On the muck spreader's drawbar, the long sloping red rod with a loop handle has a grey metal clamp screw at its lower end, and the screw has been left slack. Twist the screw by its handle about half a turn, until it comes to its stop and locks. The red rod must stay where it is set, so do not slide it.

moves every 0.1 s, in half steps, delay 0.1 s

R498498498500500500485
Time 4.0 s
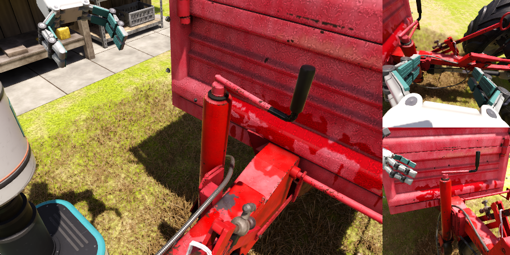C539 R454562387556555438427498432120e365436406

R507504493504504497500
R521512482511508494470
R538522473519512492500
R546530463523518490482
R552532460524520487500
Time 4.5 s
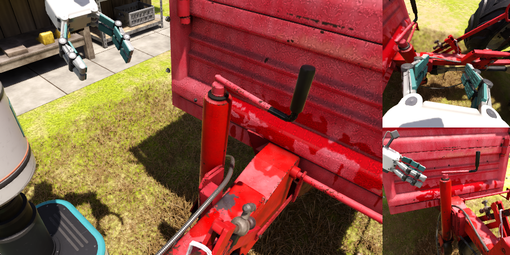C539 R460566382555559440422508438088e371437406

R554532462526518487480
R552532462528520487500
R552532462526520487480
R554532462526520487500
R554532462526520485500
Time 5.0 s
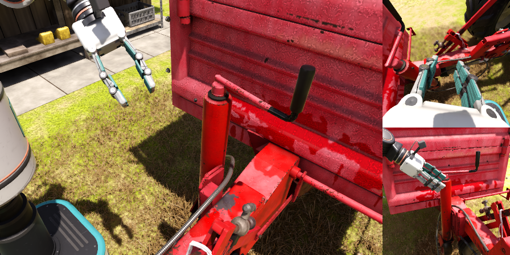C539 R475576371551566446415532458044e388441403

R552532462526518485500
R552532462526518487500
R552530462526520487500
R552532462526520487500
R552532462526518487500
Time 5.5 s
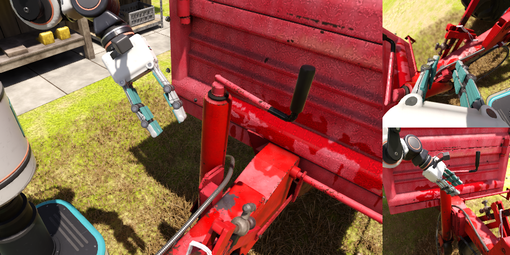C539 R491586360551572453415551485045e402448396

R552530462526518487500
R552530462526520487500
R552532464526520487500
R550532464526520487500
R552530462526520487500
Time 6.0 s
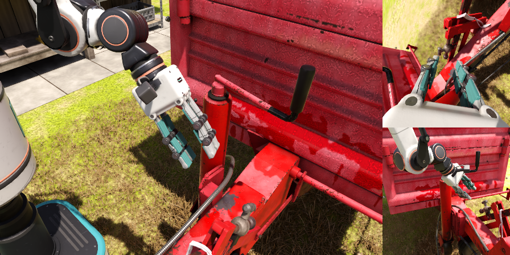C539 R506596350552576462422561515045e414456387

R546526465522516488500
R536522473518512489500
R521512484511508492500
R507502493504504497500
hold
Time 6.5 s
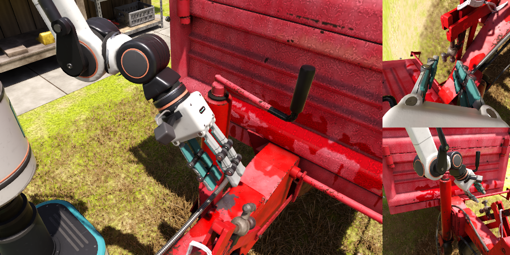C539 R516602342555577469431563535045e422464380

hold
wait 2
R496496501
R496494501
R496494501
hold
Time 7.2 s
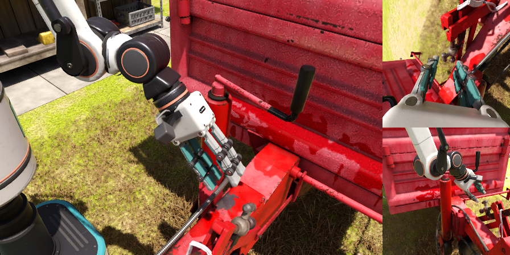C539 R516602342555577468431563535045e422464380

hold
R504496491511504504500
R513496483524508508500
R519496480528512511500
R519496480531514513500
